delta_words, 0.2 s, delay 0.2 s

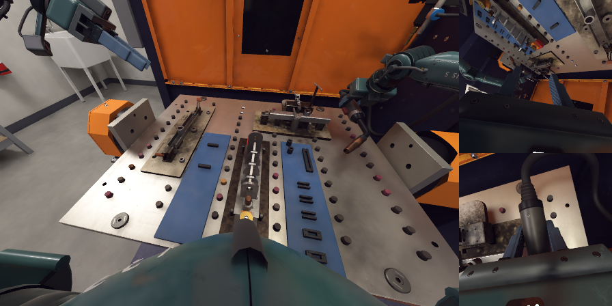R 449 279 532, 8 82 57, 98 3 -18, 40. L -190 96 371, 72 69 5, -28 22 94, 52. Base. Head 5 45. Camera 382, 0 71 71, 100 0 0

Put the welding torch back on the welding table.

R right 3 down 40 away 6 tipnear 6 close 10 L near 1 tipaway 0 B500500500
